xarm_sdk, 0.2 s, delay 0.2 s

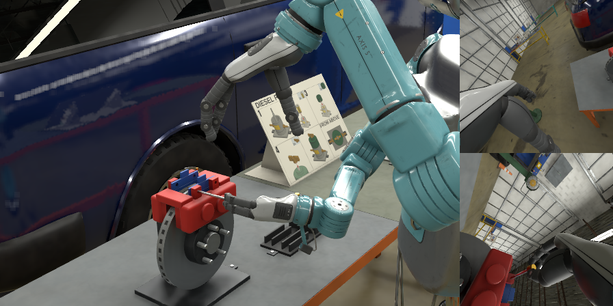R 493 -93 290, 83 -56 2, 51 77 38, 6, tips 15 37 124, 24 59 125, 7 57 125. L 420 342 608, 0 0 -100, -100 0 0, 96, tips 15 12 123, 21 -106 124, 4 -106 125. Base. Camera 377 1236 923, 8 -93 -36, -100 -7 -4
right.set_servo_cartesian([493.1, -93.1, 290.4, 86.3, 67.3, 52.4])
right.set_gripper_position(50)
right.move_thumb(15.0, 37.3, 124.1)
right.move_index(23.9, 58.7, 125.1)
right.move_middle(6.8, 57.2, 125.5)
left.set_servo_cartesian([420.2, 342.3, 608.2, -180.0, -0.1, -90.0])
left.set_gripper_position(850)
left.move_thumb(15.2, 12.0, 123.1)
left.move_index(21.2, -105.7, 124.2)
left.move_middle(4.1, -106.2, 125.3)
base.move(0.0, 0.0, 0.0)

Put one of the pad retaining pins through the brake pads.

right.set_servo_cartesian([498.1, -95.9, 290.5, 85.2, 67.1, 51.4])
right.set_gripper_position(0)
right.move_thumb(17.0, 60.3, 114.1)
right.move_index(21.9, 46.2, 120.1)
right.move_middle(5.8, 44.2, 118.5)
left.set_servo_cartesian([420.1, 342.3, 608.2, -180.0, -0.1, -90.0])
